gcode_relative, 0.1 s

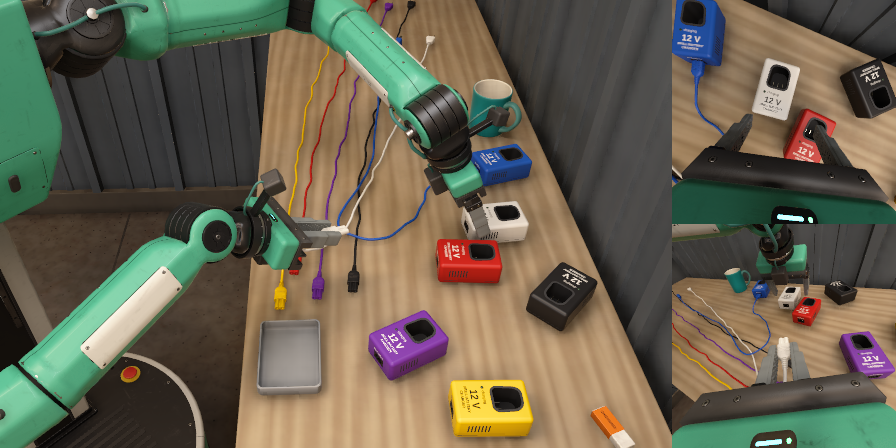R 440 371 136, 23 86 -45, 97 -26 0, 18. L 537 611 86, 21 33 -92, 83 -55 0, 90. Camera 928 -131 795, -50 54 -68, 73 68 0

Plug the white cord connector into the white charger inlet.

T1 G91 G1 X0.0 Y0.0 Z0.0 A0.0 B0.0 C0.0 S0.2
T2 G91 G1 X1.9 Y16.0 Z-1.7 A2.1 B-1.4 C-1.7 S90.0
